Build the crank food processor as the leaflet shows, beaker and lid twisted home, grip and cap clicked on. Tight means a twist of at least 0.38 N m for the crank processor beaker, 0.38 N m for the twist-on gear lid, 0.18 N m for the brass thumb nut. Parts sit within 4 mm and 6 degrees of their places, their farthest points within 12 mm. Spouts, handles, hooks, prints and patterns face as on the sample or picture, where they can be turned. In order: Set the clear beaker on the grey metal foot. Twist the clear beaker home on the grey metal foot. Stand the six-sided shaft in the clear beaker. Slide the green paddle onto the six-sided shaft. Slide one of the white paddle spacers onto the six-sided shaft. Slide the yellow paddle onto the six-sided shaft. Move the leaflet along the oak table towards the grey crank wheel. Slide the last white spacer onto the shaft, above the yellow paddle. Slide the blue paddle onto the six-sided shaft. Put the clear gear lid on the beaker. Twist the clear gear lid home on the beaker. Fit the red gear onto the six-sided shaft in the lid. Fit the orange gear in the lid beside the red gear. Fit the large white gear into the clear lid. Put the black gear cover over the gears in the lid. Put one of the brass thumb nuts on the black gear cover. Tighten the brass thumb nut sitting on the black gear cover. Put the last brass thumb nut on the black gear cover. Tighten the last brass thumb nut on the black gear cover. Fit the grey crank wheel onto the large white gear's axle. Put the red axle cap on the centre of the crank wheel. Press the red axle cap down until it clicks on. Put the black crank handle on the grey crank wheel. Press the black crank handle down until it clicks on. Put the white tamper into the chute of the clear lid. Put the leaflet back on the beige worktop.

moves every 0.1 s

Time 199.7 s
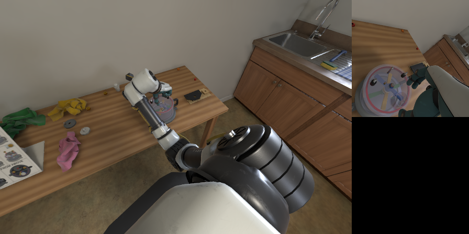C553 R480628374501600500545500590052t515513624i524580626m506580625r490540566l478539560e504624296 E457553

R500499498500494500500t500499500i500501500m500501500
R500500498500489500500
R501501499500485500500
R501502499500483500500
R501501499501482501500
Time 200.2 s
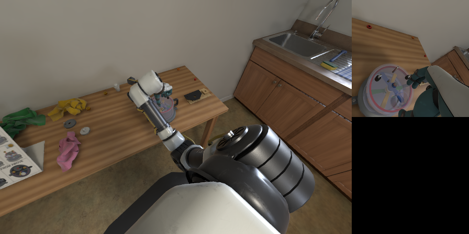C553 R480630374501600500523500597054t515513624i524581626m506581625r490540566l478539560e509626295 E457553

R501501499500482501500
R501501499500481500500
R501502499500482500500
R500502499501482501500
R500503499500483501500
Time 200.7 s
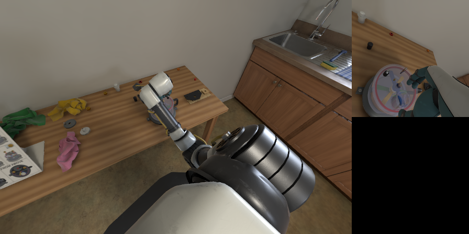C553 R481631375500600500491500600054t515513624i524581626m506581625r490540566l478539560e521628296 E457553

R501512499500486500500
R501521499500490500500
R501526499500495500500
R500523499
R499514499
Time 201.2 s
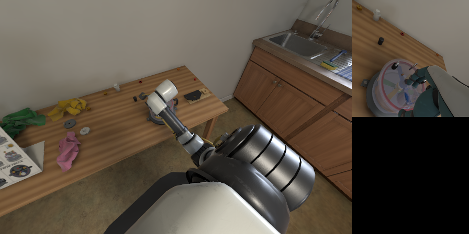C553 R481642375500600500479500598054t515513624i524581626m506581625r490540566l478539560e529629294 E457553

hold
hold
R500498499
hold
Rt500505500i500495500m500495500
hold
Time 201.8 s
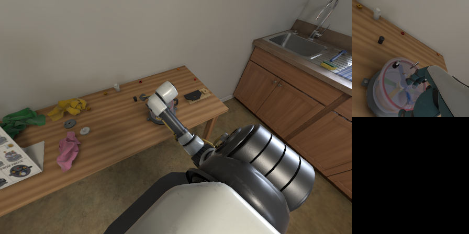C553 R481643375500600500479500598052t515513624i524580626m506580625r490540566l478539560e530629293 E457553

Rt500505500i500495500m500495500
Rt500504500i500495500m500496500
Rt500504500i500494500m500496500
Rt500504500i500494500m500496500
Rt500504500i500497500m500496500
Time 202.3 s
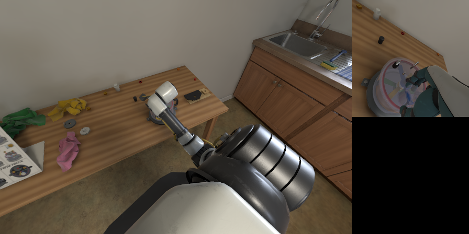C553 R481643375500600500479500598037t515520624i524572626m506573625r490540566l478539560e530629293 E457553

Rt500501500i500500499m500495500
Rt500508499i499494499m500497499r500500499l500501499
Rt501517496i499490498m500493498r500500497l501500497
Rt501518496i499489498m500493497l501501497
Rt501519496i499489498m500491498r500500497
Rt501518496r500500497l501500497
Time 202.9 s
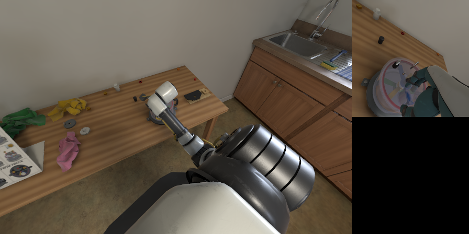C553 R481643375500600500479500598034t515522624i524571626m507571625r491540562l479540556e530629293 E457553

Rl500500498
Rm499492497r500500497l500500498
Rr499500497l500500498
hold
R500498499500498500500r500501498l500501498
R502498500500493500500
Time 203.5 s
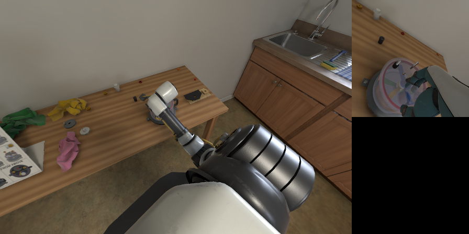C553 R481643375500600500478500598033t515522624i524570626m506571625r490540558l479540553e530629293 E457553

R504498501500488500500
R506498502500484500500t501521494i498488497m500491497r499501499l500501499
R507498503500484500500t499524493i498486496m500491497
R507497503501485500500t497526492i498485496m500491497r500501499l500501499
R506497503501487500500t496526492r500501499
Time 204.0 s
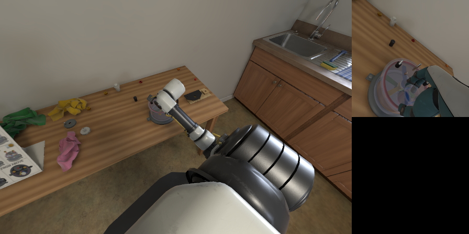C553 R483643376499600500455500589033t520522624i524571626m506569625r490542557l478541551e543626299 E457553

R504498502500491499500t495526492
R503498502500494499500r500501499
hold
hold
hold
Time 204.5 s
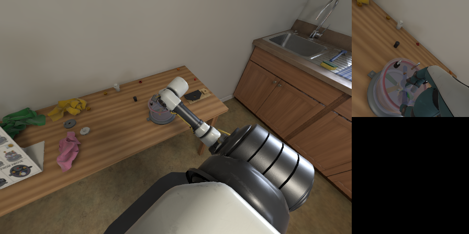C553 R484642377500600500447500585033t516522624i524571626m506570625r490543556l478542551e547624301 E457553

R502498501500494500500
R504498503500489500500
R505497504500486500500
R504497504500486500500
R503497504501486500500t499525493m501489496
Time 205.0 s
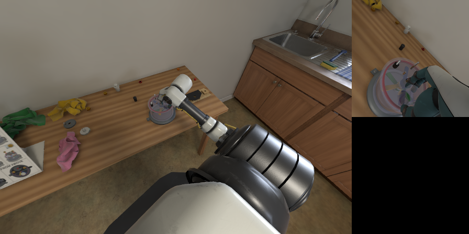C553 R486642378500600500433500574033t514523624i524570626m506571625r490543556l478542551e554619305 E457553

R502497503501487500500t500521495i498487497m501490497
R501497502500488500500t501517496i499489497m500491497
R501497502500490500500t501518495
R501497501500492500500t502521494i498487497m500490497
R500497500500495500500t502524493i498486496m500488496
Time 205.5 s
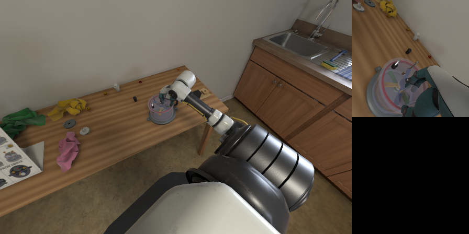C553 R487642380500600500420500560033t513522624i524570625m506571625r490543556l478542551e559614309 E457553

R500497500500497500500t503525493
hold
hold
R499498498
hold
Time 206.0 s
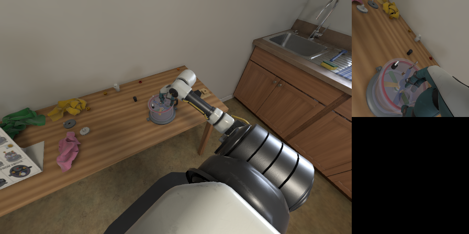C553 R487642380500600500419500558033t513523624i525570625m506571625r490543556l478542551e560613310 E457553

R499494498
R499487498
R499484499t504525493
Rt504518496i498489498m500491498
R500496499t504519495m500491497
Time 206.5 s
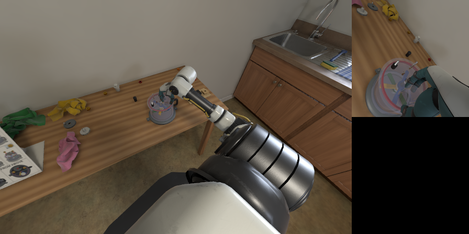C553 R487638380500600500419500558033t514522624i525570626m506571625r490543556l478542551e560611312 E457553

Rt503522495i497487497m500490497
Rt503524493i497485496m500489496
R499498499500501501500t503525493m500488496
R499499498500505502500
R499501497501508503500
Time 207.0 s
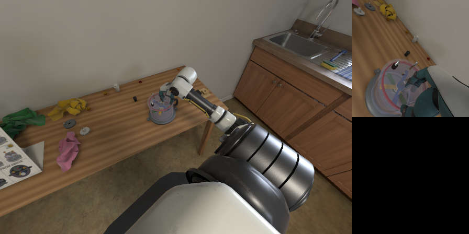C553 R487638380498600500421499562033t515522624i524570626m507571625r490543556l478542551e561611311 E457553

R498503496501509503500
R498503496501507502500
R499503497500504501500
R499503499
R499504500
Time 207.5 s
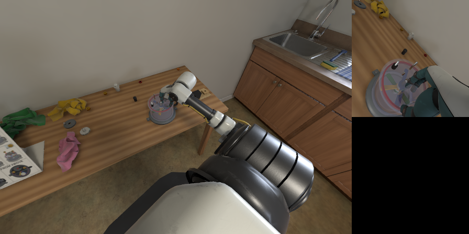C553 R486641379496600500427497568033t515522624i524570626m507571625r490543556l478542551e561614308 E457553

R499504500
R499503499
R499502499
R500501499
hold
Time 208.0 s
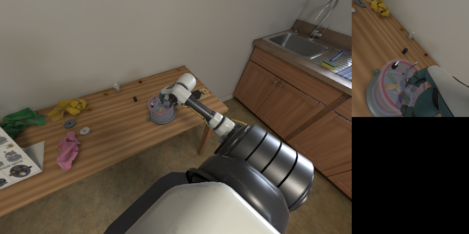C553 R486642379496600501427496568033t515522624i524570626m507571625r490543556l478542551e560615308 E457553

hold
R498500497500507500500
R496501494500514500500
R495501493500517500500t505525493
R494501493500517500500
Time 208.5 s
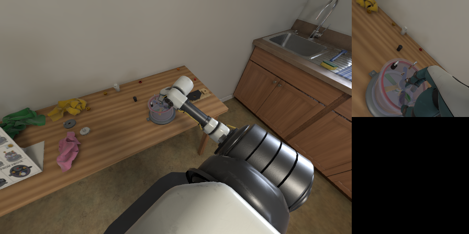C553 R485642378496600501440496580033t514523624i524570626m507571625r490543556l478542551e555619304 E457553

R494501493500517500500
R493501493500518500500
R493501493500518500500
R493501494500517500500
R492501494500517500500t508525493m499487495
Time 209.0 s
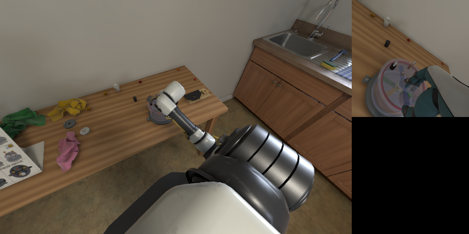C553 R483643376497600503466496594033t512523624i524570626m507571625r490543556l478542551e541627296 E457553

R492501494500517500500
R492501495499516500500
R493500496499514500500
R493500496500510500500
R494500496500507500500t513525493
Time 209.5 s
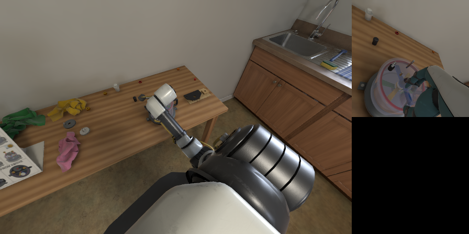C553 R481643375498600503488496599032t508524624i524569626m506572625r490543556l478542551e527630290 E457553

hold
Rt516525493m500485495
R495500497
hold
Rt518525493
Rt509513498i499493498m499492498
Rt499500500i500499500m500499500
R495499497t499498500i500502500m500502500
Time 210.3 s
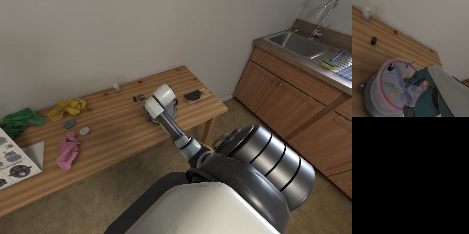C553 R480643374498600503489496599034t508523624i524570626m506574626r490543556l478542551e526630290 E457553

Rt500496500i500504500m501504500
R497498498t503490500i500511499m501508499r500499502l500499501
Rt504492500m500508499r500498506l501497503
R501494499t505495501i500506500m500504500r500499504l500499504
R501488499499501499500i500501500m500498500r500499503l500499503
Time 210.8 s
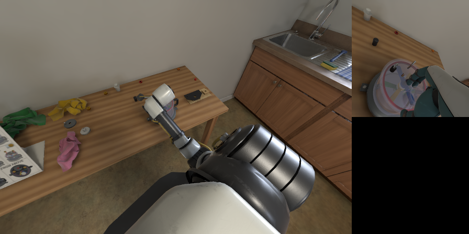C553 R480642374498600503490497599053t512514624i524581625m506584625r490541560l478540554e526630290 E457553

R500480499t503500500r500499505l500501504
R499472499499500499500
R499470499498500499500t501500500r500500504
R499473500l500500501
R499481500499500499500
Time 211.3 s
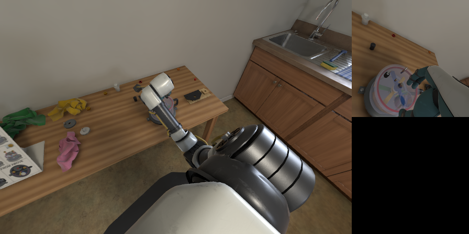C553 R480632374499600501491499600052t515514624i524580625m507580625r490540565l478540558e522628297 E457553

R499490499l500499501
Rl501499502
Rl501499501
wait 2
Rt500497500i499504501m499495498
Rt500490501i496512502m498482489
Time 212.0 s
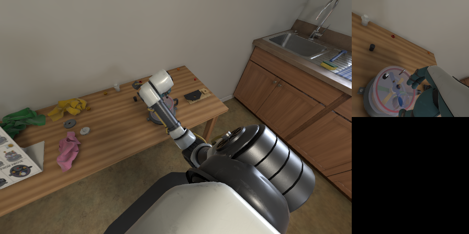C553 R480628374500600500491500600052t515513624i524581625m506579625r490540566l479539559e520627298 E457553

Rt500481500i494520500m499469471
Rt501479498i494519497m500470458
Rt501484498i495512497m502485465
Rm501495480
Rm500499492
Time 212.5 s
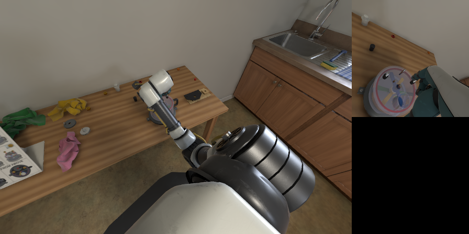C553 R480628374500600500491500600071t515488623i516603625m506544578r490540566l479539559e520627298 E457553

hold
hold
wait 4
B500499502
B501497508
B503493519
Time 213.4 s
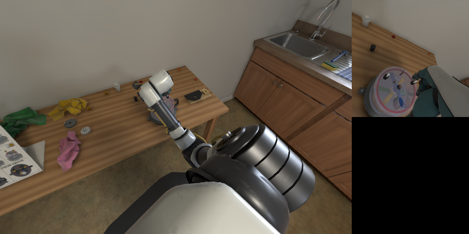C553 R480628375500600500491500600071t515488623i515604624m506543575r490540566l479539559e521627298 E457553

B506489531
B508485542
B509481551
B511478559
B513476567
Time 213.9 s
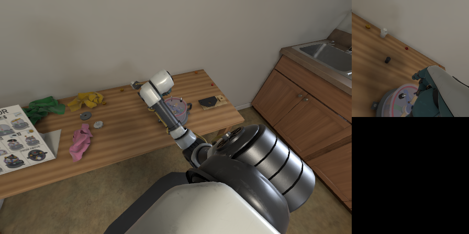C553 R480628375500600500491500600071t515488623i515604624m506543575r490540566l479539559e521627298 E457553

B514474572
B514473576
B515472578
B515472579
B515472577
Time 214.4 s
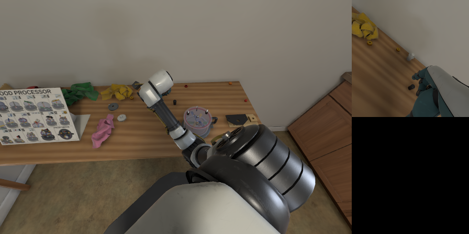C553 R480628374500600500491500600071t515488623i515604624m506543575r490540566l479539559e520627298 E457553

B514474573
B513476567
R499498498 B511478562
B510480554
B508484545
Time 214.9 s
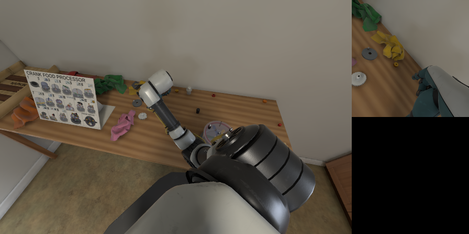C553 R480628374500600500491500600071t515488623i515604624m506543575r490540566l479539559e520627297 E457553

B506488534
B504491524
B502495512
hold
hold
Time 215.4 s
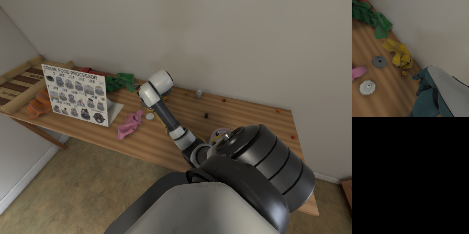C553 R480629374500600500491500600071t515488623i515604624m506543575r490540566l479539559e520627297 E457553

hold
hold
hold
hold
hold
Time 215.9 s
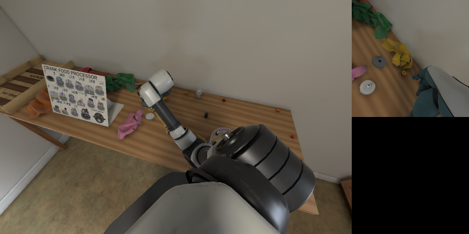C553 R480628374500600500491500600071t515488623i515604624m506543575r490540566l479539559e521627298 E457553

hold
hold
hold
hold
hold
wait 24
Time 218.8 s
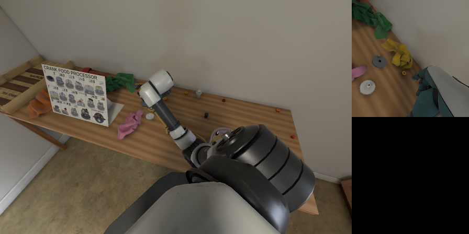C553 R480628374500600500491500600071t515488623i515604624m506543575r490540566l479539559e521627298 E457553

R514503504500505501500t500516501i500489501
R529507509500510501500t500517501i500488501
R542511514500514502500t500515501i500487501
R547512516500516502500t499513500i499489500
R549513517501518502500t500514500i500489500
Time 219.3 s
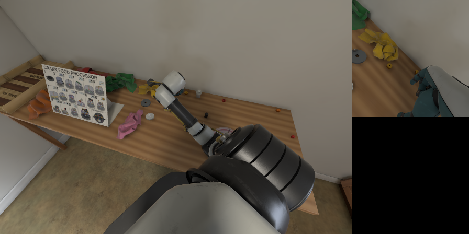C553 R495633380497600500508500600044t515507624i515588626m506543575r490540566l479539559e540624302 E457553

R549512516501518502500t500513500i500490500
R548513516501518502500t500510500i500489500
R549513517501518502500t500501500i500497500
R548513517501517502500t500509498i501489498m500500498r500500498l500500499
R548512517501517502500t500502500i500495500m501500500r499500500l500500501
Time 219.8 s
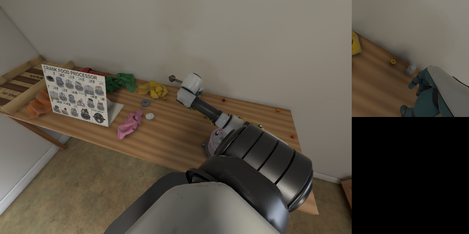C553 R523641390494600503542500591020t515523624i516572625m506543573r490540565l479539559e568610307 E457553

R548512517501518502500t500502500i500495500l500500501
R548513517501518502500t501510498i501488497m500500498r500500499l500500499
R549513517502518502500t500499500i500501500m499500500r500500501l501500500
R548513517502517502500l500500501
R549513517502518501500m500500502r500500501l500500501
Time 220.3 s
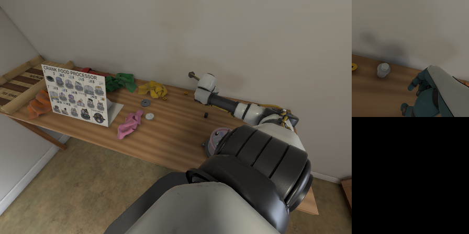C553 R548649400491599507568501573019t515523624i516571625m506543574r490540566l479539560e582594311 E457553

R549513516502518501500
R548512516502517501500
R548513517502517501500
R548513517502518501500
R546513516502517501500
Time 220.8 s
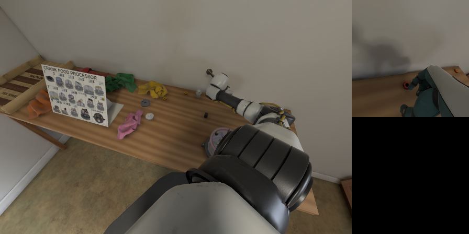C553 R573657409492599513587501549021t515522624i516572625m506543574r490540566l479539560e580594313 E457553

R540510514502515500500
R531508510502512500500
R516504505501507499500
R505501501
hold
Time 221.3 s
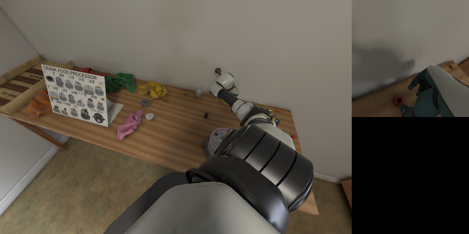C553 R584660414494599516593500536021t515522624i516572625m506543574r490540566l479539560e572598316 E457553

R499498498
hold
R499503500
R497514503501500501500
R495522503
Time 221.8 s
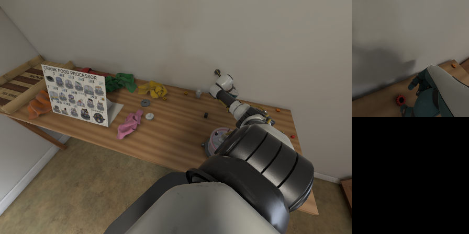C553 R584664415493598516593501536021t515522624i516572625m506543574r490540566l479539560e569601316 E457553

R496523501
R498515500
R499506498
hold
hold
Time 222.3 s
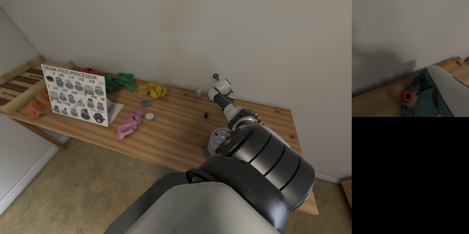C553 R583670415493598516593501536021t515522624i516572625m506543574r490540566l479539560e563605317 E457553

hold
R499498499
hold
Rt500504500i499495500
hold
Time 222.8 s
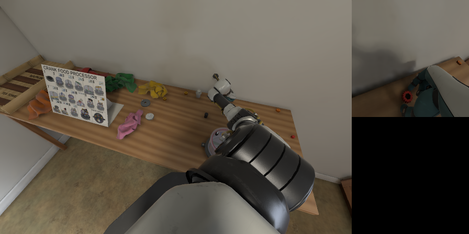C553 R583670415493598517593500536018t515524624i515570626m506543574r490540566l479539560e563605317 E457553

Rt500504500i500495500
Rt500504501i500494500
Rt500503500i501494500
Rt500504500i501494500
Rt500505500i501494500
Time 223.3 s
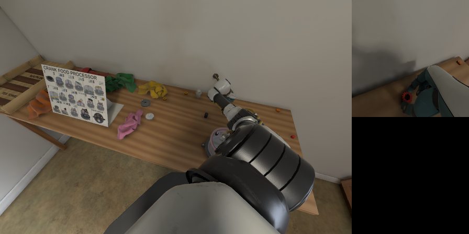C553 R583670415493598517593500536010t515528624i516563626m506543574r490540566l479539560e563605317 E457553

Rt500502499i500497499
Rt500506498i500493497m500500498r500500498l500500498
Rt501510497i501490496m500500497r500500497l501500497
Rm500500497r500500497
Rm500500497r500500497l501501497
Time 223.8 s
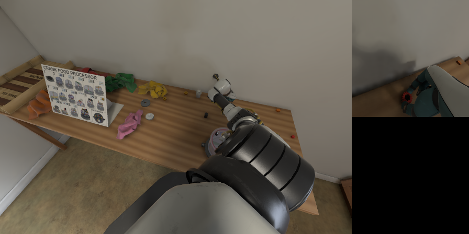C553 R583670415493598516593501536009t515528624i516561625m506543572r490540563l479539557e563605317 E457553

Rt501511498m500500497r500500497
Rm500500497r500500497l500500498
Rm500500497r500500497l500500498
hold
Rt501510497m500500497r500501497l500501498
hold
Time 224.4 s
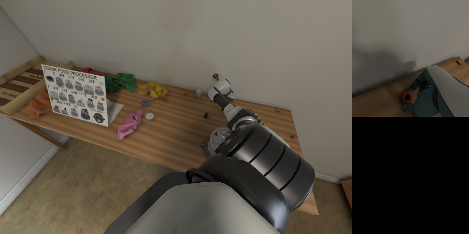C553 R583670415493598516593501536008t515529625i515561625m506544567r490540559l479540553e563605317 E457553

R499497498m500500497l500501498
hold
Rm500501498r500501499l500501499
hold
hold
R494484500500498500500m500501499r499502499
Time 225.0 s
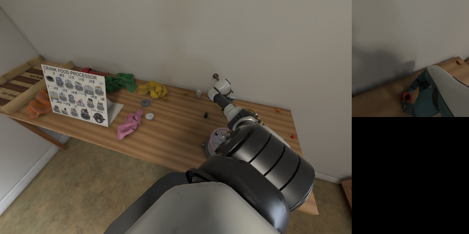C553 R583670415493598516593501536009t515529624i515561625m507545563r490542556l478542551e563605317 E457553

R486472502500495500500
R474470505500489499500
R462478507500483500500
R455482509500480500500
R454483509500480500500
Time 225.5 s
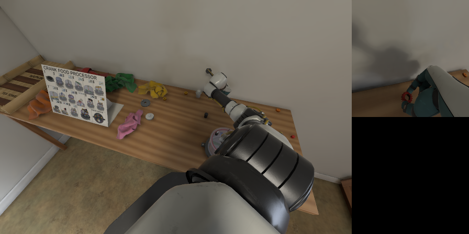C553 R569659418490598515583500555009t515529624i515561625m507546563r490543556l478542551e567602316 E457553

R455484507500481500500
R456484505500481500500
R457485503500480501500
R457485502500480501500
R458486500500480501500
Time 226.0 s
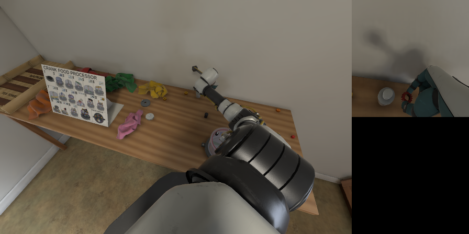C553 R546652421486598510559500580009t515529624i515561625m507546563r490543556l478542551e564604317 E457553

R458486498500480500500
R459487496500480500500
R461488494500481500500
R461488493500481501500
R462489491500480501500
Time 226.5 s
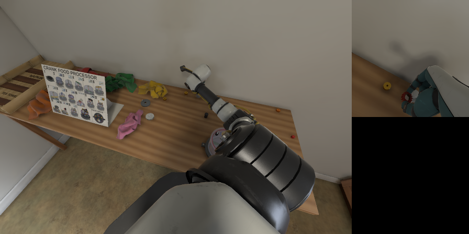C553 R526646419483598504528501596009t515529624i515561625m507546563r490543556l478542551e559606318 E457553

R462489489500480500500
R463488487500480500500
R463488485500481500500
R464488483500480501500
R465488482500480501500
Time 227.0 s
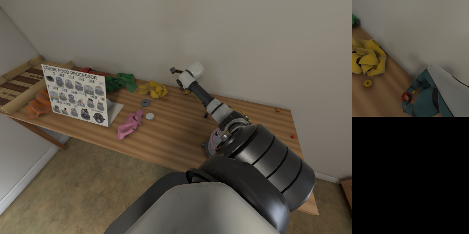C553 R507641412482598498493500600009t515529624i515561625m507546563r490543556l478542551e555608318 E457553

R466488480500481500500
R466488478500481500500
R467488476500481500500
R467488474500480500500
R468488473499480500500
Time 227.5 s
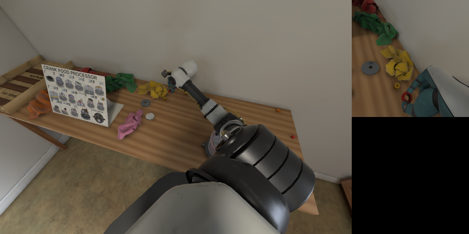C553 R490636400484598493459500591009t515529624i515561625m507546563r490543556l478542551e551611317 E457553

R469487471499480501500
R469488469500480501500
R470488467500480500500
R470488464500481500500
R470488463499481500500
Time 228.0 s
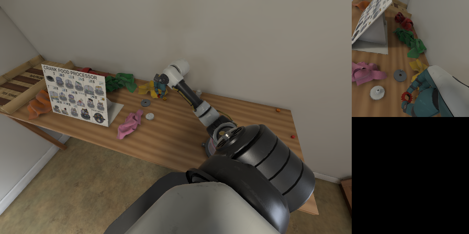C553 R474630384487598487430500572009t515529624i515561625m507546563r490543556l478542551e544614316 E457553

R472488463499481500500
R475489467500483500500
R480491473500486500500
R489495483499492500500
R496497493
